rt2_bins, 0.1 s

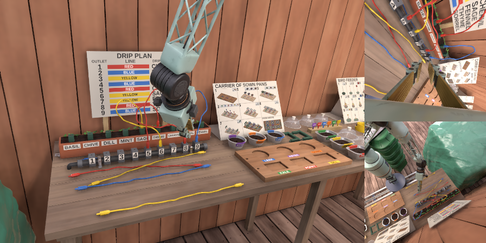R 394 -700 176, -42 -53 -73, -55 -50 67, 24. Base. Camera 774 166 602, -35 -85 -38, -93 36 6

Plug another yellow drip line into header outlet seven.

0 125 136 125 137 139 133 221 128 128 128
